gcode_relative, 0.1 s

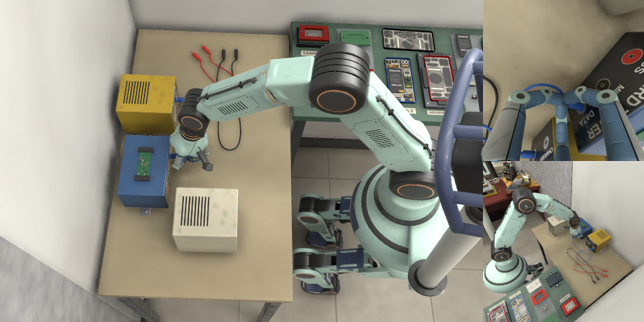R 530 -16 840, 19 3 -98, 96 19 19, 0, tips 0 -8 132, 8 3 133, -8 1 132. Base. Camera 324 506 1995, 4 -42 -91, -99 -15 3

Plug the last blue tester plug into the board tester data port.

G91 G1 X-0.9 Y-0.4 Z-0.1 A0.0 B0.0 C0.0 S0.0
M100 (index) 0.0 -1.0 0.7
